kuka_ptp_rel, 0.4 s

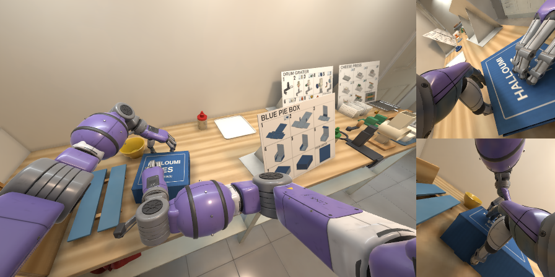R joints 68 11 -88 108 -17 -90 83, 462 102 55, 46 6 -89, 88 11 46, 96, tips 16 -11 123, 21 106 124, 4 107 125, -13 107 122. L joints 87 10 -43 34 79 -84 -81, 608 72 56, 0 0 -100, 5 100 0, 51, tips 15 -14 124, 21 -80 125, 4 -80 125, -13 -81 122. Torso joints 471. Base. Camera 149 -20 507, 73 -18 -66, -24 -97 0

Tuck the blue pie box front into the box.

R: PTP_REL {A1 0.76, A2 0.28, A3 1.16, A4 -0.74, A5 0.41, A6 1.41, A7 -0.54}
R: GRIP(88.5)
R: SET_thumb({thumb_x -0.9, thumb_y 0.6, thumb_z 0.5})
R: SET_middle({middle_x 0.0, middle_y -0.2, middle_z 1.1})
L: PTP_REL {A1 0.08, A2 -0.09, A3 0.00, A4 -0.28, A5 0.01, A6 0.02, A7 -0.15}
L: GRIP(52.0)
L: SET_index({index_x -0.6, index_y -0.2, index_z 1.0})
